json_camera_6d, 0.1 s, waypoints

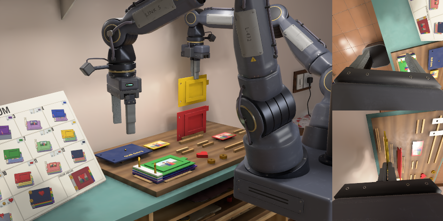R 113 -136 1734, 0 97 24, 69 17 -70, 2. L -105 32 1097, 2 97 24, -40 -21 89, 96. Base. Camera 519, -2 -97 -24
{"right": {"position": [0.113, -0.136, 1.734], "rotation": [0.722, -0.171, 0.671, 0.692, 0.172, -0.701], "gripper": 0.002}, "left": {"position": [-0.105, 0.032, 1.097], "rotation": [-0.918, 0.107, -0.383, -0.397, -0.210, 0.893], "gripper": 0.096}, "base": [0.000, 0.000, 0.000]}

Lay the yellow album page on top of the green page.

{"right": {"position": [0.133, -0.142, 1.630], "rotation": [0.846, -0.022, 0.533, 0.528, -0.109, -0.842], "gripper": 0.000}, "left": {"position": [-0.105, 0.032, 1.099], "rotation": [-0.916, 0.110, -0.386, -0.402, -0.213, 0.891], "gripper": 0.096}, "base": [0.000, 0.000, 0.000]}
